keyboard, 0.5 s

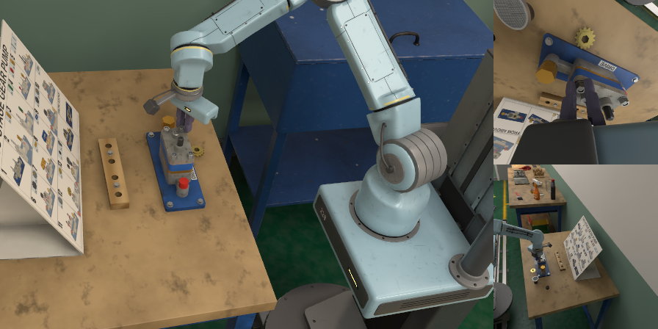R 24 971 1101, 0 100 0, 80 -1 -60, 12. Camera 1071, 12 69 71, 98 -17 0

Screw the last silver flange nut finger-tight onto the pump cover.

> d4 e34 x12
